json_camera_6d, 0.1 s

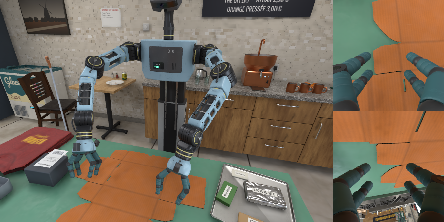R -328 249 680, 6 99 -13, 97 -9 -21, 60, tips 19 -38 131, 19 38 131, -19 38 131, -19 -38 131. L 10 291 601, -34 94 -4, -91 -33 24, 59, tips 19 38 131, 19 -37 131, -19 -37 131, -19 38 131. Base. Camera 1364, 2 -91 -41
{"right": {"position": [-0.328, 0.249, 0.680], "rotation": [0.219, 0.114, 0.969, 0.974, -0.090, -0.209], "gripper": 0.060, "thumb": [0.019, -0.038, 0.131], "index": [0.019, 0.038, 0.131], "middle": [-0.019, 0.038, 0.131], "ring": [-0.019, -0.038, 0.131]}, "left": {"position": [0.010, 0.291, 0.601], "rotation": [-0.216, -0.117, -0.969, -0.914, -0.326, 0.243], "gripper": 0.059, "thumb": [0.019, 0.038, 0.131], "index": [0.019, -0.037, 0.131], "middle": [-0.019, -0.037, 0.131], "ring": [-0.019, 0.038, 0.131]}, "base": [0.000, 0.000, 0.000]}

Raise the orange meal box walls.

{"right": {"position": [-0.327, 0.280, 0.690], "rotation": [0.219, 0.113, 0.969, 0.974, -0.090, -0.210], "gripper": 0.060, "thumb": [0.019, -0.038, 0.131], "index": [0.019, 0.039, 0.131], "middle": [-0.019, 0.039, 0.131], "ring": [-0.019, -0.038, 0.131]}, "left": {"position": [0.012, 0.323, 0.610], "rotation": [-0.216, -0.116, -0.970, -0.914, -0.326, 0.242], "gripper": 0.059, "thumb": [0.019, 0.038, 0.131], "index": [0.019, -0.038, 0.131], "middle": [-0.019, -0.038, 0.131], "ring": [-0.019, 0.038, 0.131]}, "base": [0.000, 0.000, 0.000]}
